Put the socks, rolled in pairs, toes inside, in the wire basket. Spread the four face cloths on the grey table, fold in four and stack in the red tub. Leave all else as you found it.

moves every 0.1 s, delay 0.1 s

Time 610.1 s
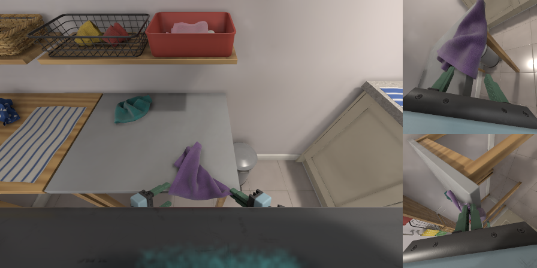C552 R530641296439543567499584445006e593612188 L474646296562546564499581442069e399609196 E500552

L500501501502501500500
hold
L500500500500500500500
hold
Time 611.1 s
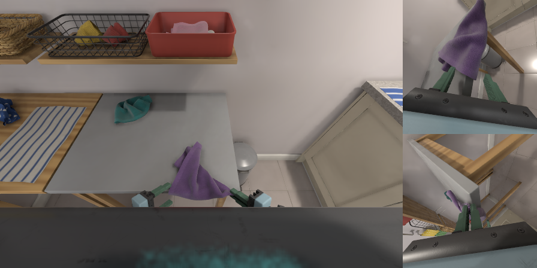C552 R530641296439543567499584445006e593612188 L475647296562544565499583445066e399609197 E500552

L508501497e513504493
L505501498e512504493
L503500499
hold
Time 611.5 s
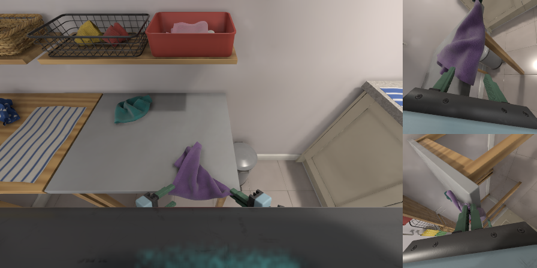C552 R530641296439543567499584445006e593611188 L478647295562543565499584446066e404611194 E500552

hold
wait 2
L500501500
L500502500
L500502500
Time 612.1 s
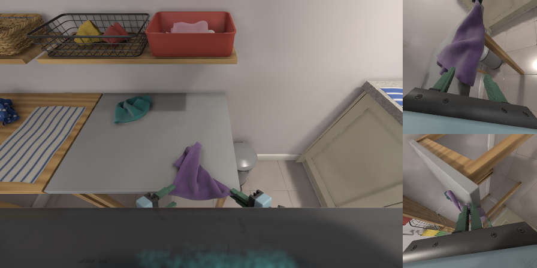C552 R530641296439543567499584445006e593611188 L478647295562543565499584445066e404611194 E500552

L500503500
L500503500500500499500
L500504500
L500505500
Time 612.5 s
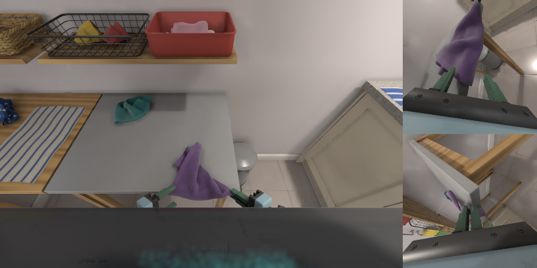C552 R530641296439543567499584445006e593611188 L478648295563543565500584445066e404611194 E500552

L500505500
L500504500
L500504499
L500500500500500500500
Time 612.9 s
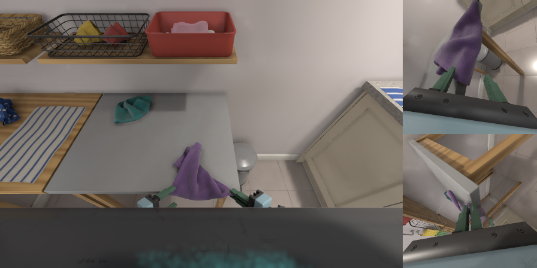C552 R530641296439543567499584445006e593611188 L478650295563542565500584446067e403611195 E500552

hold
hold
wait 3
L499500500
L497501501
